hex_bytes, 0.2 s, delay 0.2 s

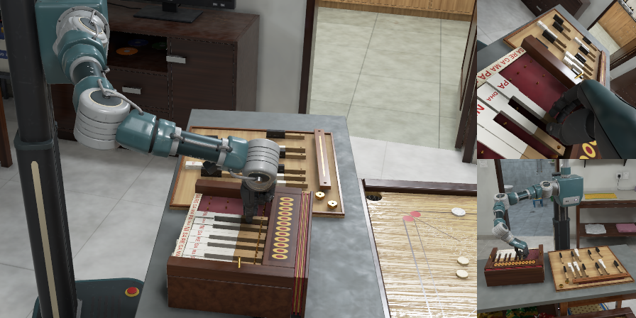R 45 844 1253, -2 100 -2, 3 2 100, 7, tips 15 37 125, 21 60 126, 4 58 125, -10 41 66, -21 39 60. Base. Camera 960, 1 49 87, 100 -2 0

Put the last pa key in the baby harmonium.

8048007FE800800800FFF800800800800800800800800800800800800800800800800800800
